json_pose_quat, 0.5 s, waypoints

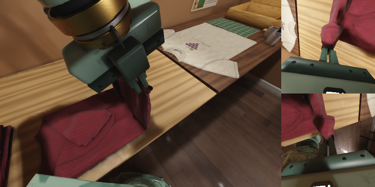R 340 24 277, 22 -27 -94, 59 -73 35, 7. L 509 165 277, 23 -27 -93, -59 73 -36, 6. Base. Head 6 53. Camera 197 7 437, 60 6 -80, 10 -99 0
{"right": {"position": [0.340, 0.024, 0.277], "rotation": [0.165, 0.927, 0.330, 0.060], "gripper": 0.007}, "left": {"position": [0.509, 0.165, 0.277], "rotation": [0.062, -0.328, 0.927, -0.170], "gripper": 0.006}, "base": [0.000, 0.000, 0.000], "head": [0.101, 0.921]}

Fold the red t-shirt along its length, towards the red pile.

{"right": {"position": [0.368, -0.004, 0.277], "rotation": [0.166, 0.927, 0.330, 0.060]}, "left": {"position": [0.536, 0.136, 0.276], "rotation": [0.061, -0.329, 0.928, -0.166], "gripper": 0.007}, "base": [-0.024, 0.027, 0.000]}
